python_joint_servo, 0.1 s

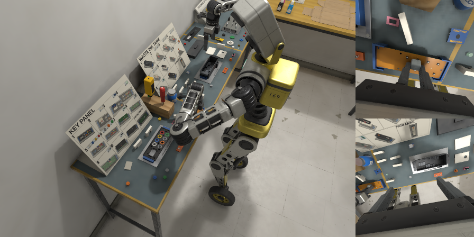R joints 114 54 -93 118 -69 98 -115, 360 -200 1133, 0 0 -100, 0 -100 0, 110. L joints 60 48 -86 132 63 -89 83, 287 145 892, 0 -1 -100, 0 -100 1, 23. Torso joints 463. Base. Camera 6 977 1960, 26 -56 -78, -90 -44 2
right.servo_j([1.995, 0.941, -1.621, 2.065, -1.209, 1.708, -1.999])
right.gripper.move(0.110)
left.servo_j([1.046, 0.839, -1.496, 2.304, 1.100, -1.559, 1.452])
left.gripper.move(0.023)
torso.move(0.463)
base.move(0.000, 0.000, 0.000)

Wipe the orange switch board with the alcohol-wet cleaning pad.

right.servo_j([1.995, 0.942, -1.621, 2.063, -1.210, 1.708, -2.002])
left.servo_j([1.042, 0.846, -1.498, 2.302, 1.096, -1.562, 1.445])
left.gripper.move(0.018)
